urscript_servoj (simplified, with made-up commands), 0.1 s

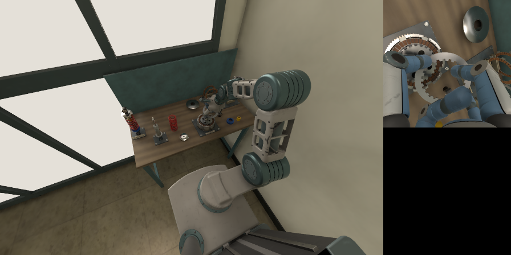R joints 93 -84 20 116 -4 18 61, 516 -215 122, 46 0 -89, 34 -92 18, 81, tips 0 -48 157, 22 0 158, 0 51 158, 24 0 98. Torso joints 573. Base. Camera 7 135 749, 54 -23 -81, -39 -92 0
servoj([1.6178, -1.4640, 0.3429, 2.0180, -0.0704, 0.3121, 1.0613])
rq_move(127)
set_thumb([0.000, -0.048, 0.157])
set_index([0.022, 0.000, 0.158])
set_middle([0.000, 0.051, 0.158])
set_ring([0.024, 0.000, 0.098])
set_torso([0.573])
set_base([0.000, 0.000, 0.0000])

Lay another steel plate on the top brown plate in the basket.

servoj([1.5069, -1.4322, 0.3370, 1.9742, -0.0264, 0.5364, 1.3930])
rq_move(151)
set_thumb([0.000, -0.039, 0.155])
set_middle([0.000, 0.038, 0.156])
set_ring([0.023, 0.000, 0.099])
set_base([0.000, 0.000, 0.0005])
